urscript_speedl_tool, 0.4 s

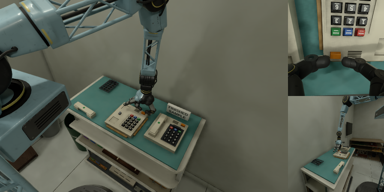R 20 833 761, -5 100 3, -84 -6 53, 23, tips 0 -24 158, 30 124 157, 0 22 160, -30 122 160. Base. Camera 896, 2 68 74, 100 -3 0

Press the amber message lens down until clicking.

speedl(in_tool([-0.001, -0.001, 0.006, 0.01, 0.01, -0.01]), a=5)
rq_move(221)
set_thumb([0.000, 0.004, 0.000])
set_index([0.000, 0.000, 0.000])
set_middle([0.000, -0.005, 0.000])
set_ring([0.000, 0.000, 0.000])
set_base([0.000, 0.000, 0.000])
